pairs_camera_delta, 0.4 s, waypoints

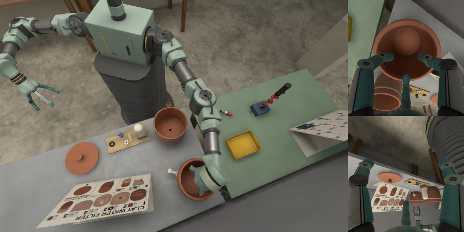R -719 -84 928, 40 63 67, 87 -50 -5, 142, tips 0 -82 147, 71 41 147, -71 41 147. L 122 282 730, -2 40 92, -20 90 -39, 62, tips 0 39 147, 34 -20 147, -33 -19 146. Base. Camera 1008, 3 -39 -92

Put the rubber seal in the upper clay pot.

R: position x=+115 y=+89 z=+22 rotation rx=-10.6 ry=-11.9 rz=-30.2 index index_x=+0 index_y=+0 index_z=+0 | L: position x=+0 y=+0 z=+0 grip=+1 thumb thumb_x=+0 thumb_y=+0 thumb_z=+0 index index_x=+1 index_y=+0 index_z=+0 middle middle_x=+0 middle_y=+0 middle_z=+0 | base forward=+0 left=+0 turn_left=+0.0
